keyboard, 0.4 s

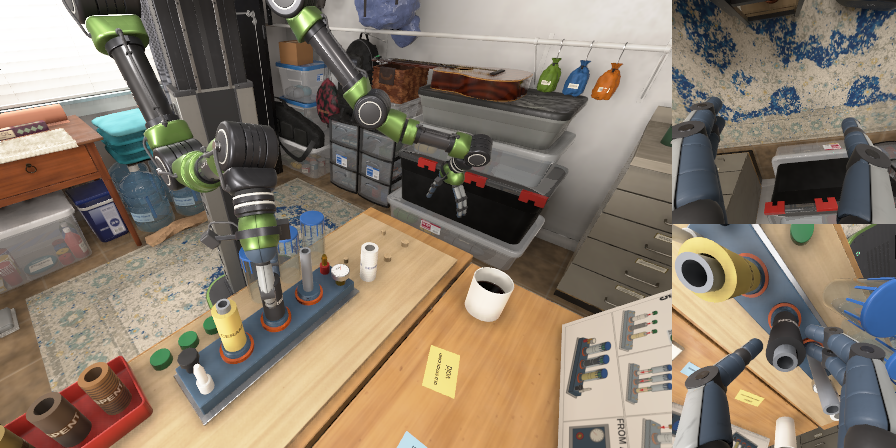R -118 401 369, 0 100 0, -23 0 97, 46, tips 0 -32 145, 12 31 146, -12 31 147. L 388 593 940, 0 100 0, -55 0 84, 126, tips 0 75 145, 12 -74 147, -12 -74 147. Base. Camera 1383, 0 59 81, 100 1 0

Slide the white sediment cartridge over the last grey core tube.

R> d23 r54 w17
